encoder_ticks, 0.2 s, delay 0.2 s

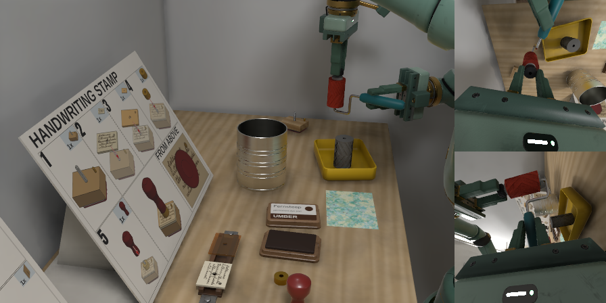R joints -24 18 -5 134 100 -41 -154, 347 -100 945, 64 77 0, 1 -1 -100, 21. L joints 116 -7 -107 81 137 -88 115, 434 -97 1004, 1 -1 -100, -12 99 -1, 25. Torso joints 314. Base. Camera -19 1025 1361, 50 -75 -43, -83 -55 -1
1770,2255,1988,3576,3182,1585,296,21,3365,1973,826,2968,3603,1045,3355,25,314,0,0,2048

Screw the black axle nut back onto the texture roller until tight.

1769,2253,1989,3576,3186,1586,288,0,3268,1989,937,2961,3544,908,2851,0,314,0,0,2048
